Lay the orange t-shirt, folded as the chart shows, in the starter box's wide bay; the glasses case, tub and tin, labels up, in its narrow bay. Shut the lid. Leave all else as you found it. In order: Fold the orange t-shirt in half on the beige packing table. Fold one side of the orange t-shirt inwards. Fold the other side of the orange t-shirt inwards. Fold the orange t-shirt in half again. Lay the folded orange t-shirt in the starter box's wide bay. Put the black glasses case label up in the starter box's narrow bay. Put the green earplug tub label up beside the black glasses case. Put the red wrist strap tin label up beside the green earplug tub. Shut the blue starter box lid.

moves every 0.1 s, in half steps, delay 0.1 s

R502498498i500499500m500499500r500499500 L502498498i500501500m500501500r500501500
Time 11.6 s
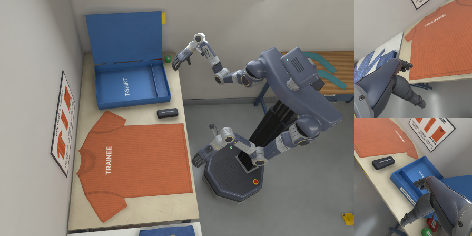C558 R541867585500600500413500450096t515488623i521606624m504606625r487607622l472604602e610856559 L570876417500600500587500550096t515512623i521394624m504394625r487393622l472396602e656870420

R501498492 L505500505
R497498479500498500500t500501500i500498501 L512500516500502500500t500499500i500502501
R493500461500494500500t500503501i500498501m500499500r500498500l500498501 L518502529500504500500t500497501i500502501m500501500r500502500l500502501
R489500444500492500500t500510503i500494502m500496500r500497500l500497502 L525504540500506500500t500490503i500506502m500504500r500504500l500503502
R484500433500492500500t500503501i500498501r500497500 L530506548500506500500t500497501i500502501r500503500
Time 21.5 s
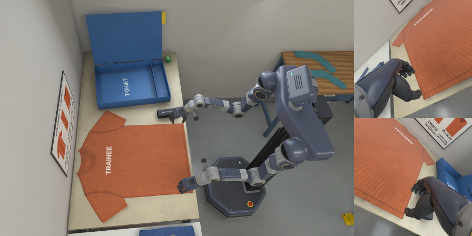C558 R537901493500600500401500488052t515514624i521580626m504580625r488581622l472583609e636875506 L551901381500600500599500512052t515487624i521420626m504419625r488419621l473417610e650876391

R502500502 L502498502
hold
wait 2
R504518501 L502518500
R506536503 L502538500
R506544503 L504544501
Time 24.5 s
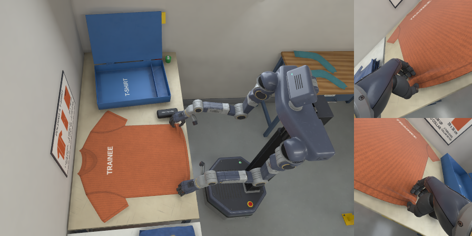C558 R538916493500600500401500488022t516535621i520569624m504574624r488574622l472576609e640876503 L550916382499600500599501512020t516464620i521431624m504427624r488426622l473423610e653877391

Rt499493503i500499501m500497501r500493500l500493500 Lt499507503i500501501m500503501r500507500l500507500
Rt499493503r500495500 Lt499507503r500506500l500505500
Rt499492502i500502501m500500501r500499500l500499500 Lt499508503i500498501m500500501r500501500l500501500
Rt499489502i500506501m500503501r500505500l500505500 Lt499511502i500494501m500496501r500495500l500495500
Rt499487502i500508501m500505501r500508500l500508500 Lt499513502i500492501m500494501r500491500l500491500
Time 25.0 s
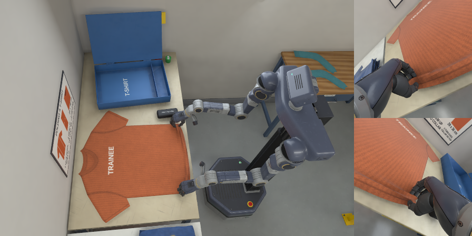C558 R538916493500600500401500488018t516534622i521565624m504569624r488566622l472568609e640876503 L551916382499600500599501512018t516466623i521435624m504432624r488435622l472433610e653877391

Rt500488502i500508501m500505501r500507500 Lt499512502i500492501
Rt500490502i501506501m499505501 Lt500510501i500493500m500496500
R502504500t500492501i501504501 Lt500508500i500495500m500497500
Ri501503500 Lm500499500
Rt499500500i500501500r500497500l500498500 Lt500501500i500501500m500503500r500502500l500502500
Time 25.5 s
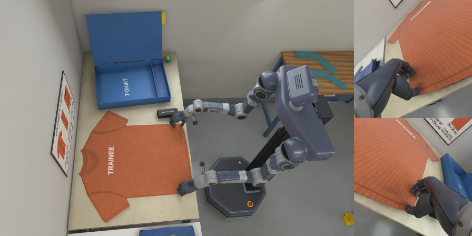C558 R538915493500600500401500488039t515520625i521574626m504574625r488574622l472576609e640876503 L551915382499600500599501512040t515480624i521426625m504426625r488426622l472424610e653877391

Rt500507499i500497499m500498499r500494500l500495500 Lt501492500i500502500m500501500r500505500l500504500
Rt501513498i500494499m500497499 Lt501482497i500507499m500503499
Rt502519496i500491499m500495499 Lt502475494i500511498m500504499
Rt502519495i499491498m500495499 Lt502478494i500512498m500506499r500502500l500502500
Rt501515495i499491498m500495499r500499500l501498500 Lt501488496m500505499r500503500l500504500
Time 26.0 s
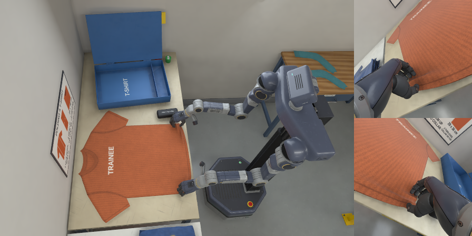C558 R538916493500600500401500488025t516530623i521569624m504572624r488568622l472571609e640876503 L551916382500600500599500512021t516466622i521432624m504429624r488430622l472428610e653877391

Rt500506499i500495499r500497500l501497500 Lt500499501i500504500m500504500r500504500l500505500
Rm500497500l500496500 Lt499504502i500501500r500505500l500505500
Rt500499501i500498500r500497500 Lt499506503l500504500
Rt500504499i500495499m500497500r500497500l500497500 Lt500502501i500501500m500502500r500503500l500503500
Rt500503499r500497500l500497500 Lt500502501m500501500
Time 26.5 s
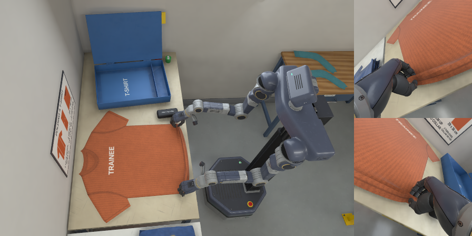C558 R538916493500600500401500488008t516541620i521563624m504566624r488565622l472567609e640876503 L551916382499600500599501512008t516459621i521437624m504435624r488436622l472434610e653877391

Rt501510497i500492499m500496500 Lt501495499i500504500m500502500r500502500
Lt501491497i500506499m500503500l500501500
Rt501515494i499489497m500495499r500498500l500499500 Lt502483493i499510497m500506499l500502500
Rt501515493i499488496m500494498r500497500l500497500 Li499510497r500502500l501503500
Rt501517492i500487496m501493498 Lt502484492i499511496m500506498
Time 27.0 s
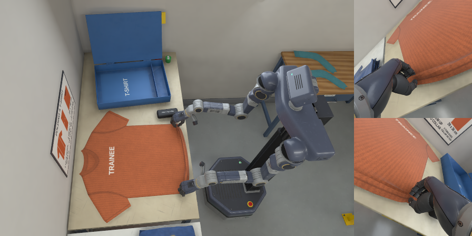C558 R538916493500600500401500488004t517543621i521562624m504563624r488562622l472564609e640876503 L551916382499600500599501512002t517456620i521440624m504438624r488439622l472437610e653877391

Rt502518491i500486495r500498500 Lt502483492i500512496r500502500
Rr500498500l500499500 Lt502482492i500513496m500506498r500502500l500502500
Rt501519491i499486495m500493498l500499500
Lt502482491m501506498r500502500
Ri500485495l500499500 Lt502481491i499515495m501507498l500501500
Rt502520491r500499500l500499500
Lr500501500l500501500
Rm500492497l501499500 Lt502480490r500501500l500501500
